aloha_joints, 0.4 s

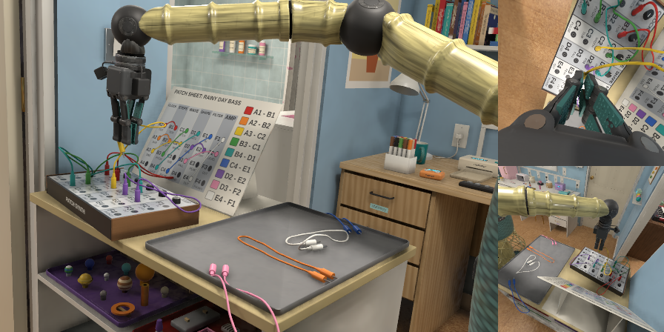R joints 114 9 60 57 -58 -80 37, 955 8 1009, 6 1 -100, 4 -100 -1, 6. Torso joints 534. Base. Camera 51 677 1217, 62 -75 -23, -76 -65 8
[1.989, 0.162, 1.047, 0.994, -1.007, -1.404, 0.649, 0.05, 0.534, 0.000, 0.000, 0.000]

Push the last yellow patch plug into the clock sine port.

[2.008, 0.249, 1.027, 1.054, -1.015, -1.399, 0.679, 0.00, 0.535, 0.000, 0.000, 0.064]
